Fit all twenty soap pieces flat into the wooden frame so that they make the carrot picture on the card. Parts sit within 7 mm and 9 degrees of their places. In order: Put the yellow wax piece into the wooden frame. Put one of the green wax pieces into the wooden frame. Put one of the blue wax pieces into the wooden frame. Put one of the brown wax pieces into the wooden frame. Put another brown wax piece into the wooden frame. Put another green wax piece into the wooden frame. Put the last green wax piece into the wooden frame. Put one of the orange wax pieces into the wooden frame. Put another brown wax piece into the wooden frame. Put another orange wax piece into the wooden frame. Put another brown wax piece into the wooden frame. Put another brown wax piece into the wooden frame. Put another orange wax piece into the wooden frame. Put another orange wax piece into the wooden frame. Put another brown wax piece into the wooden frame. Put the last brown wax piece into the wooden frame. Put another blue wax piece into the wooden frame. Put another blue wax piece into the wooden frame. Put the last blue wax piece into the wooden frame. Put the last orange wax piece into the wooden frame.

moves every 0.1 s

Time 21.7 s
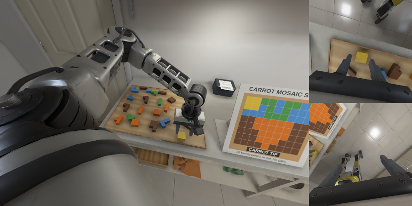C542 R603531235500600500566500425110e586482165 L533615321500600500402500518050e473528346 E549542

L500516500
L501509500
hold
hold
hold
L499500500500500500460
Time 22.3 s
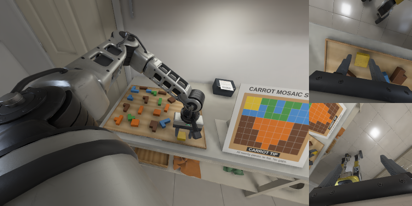C542 R603531235500600500566500425110e586482165 L533619321500600500402500518050e475531346 E549542

L500500500500500500460
L500500500500500500461
hold
hold
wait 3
L500500500500500500540
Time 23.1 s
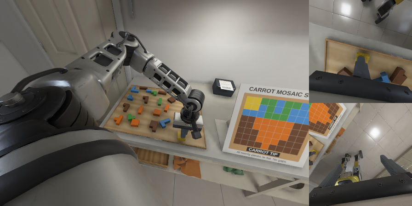C542 R603531235500600500566500425110e586482165 L533619321500600500402500518000e474531346 E549542

L500500500500500500540
L500500500500500500540
L500500500500500500520
hold
hold
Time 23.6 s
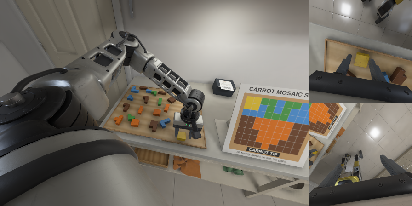C542 R603531235500600500566500425110e586482165 L533619321500600500402500518051e474531346 E549542

L500495500
L500488500
L500483500e496488500
L500482500
L500486500
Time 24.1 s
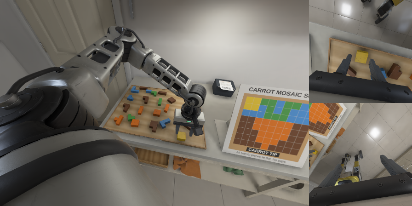C542 R603532235500600500566500425110e586482165 L533614321500600500402500518051e473527346 E549542

L500493500
hold
hold
hold
L500509500
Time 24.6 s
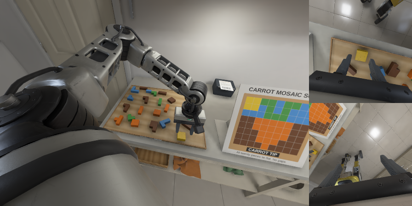C542 R603532235500600500566500425110e586482165 L533612321500600500402500518051e472526346 E549542

L500518500
L500520500
L501516500
L500509500
hold
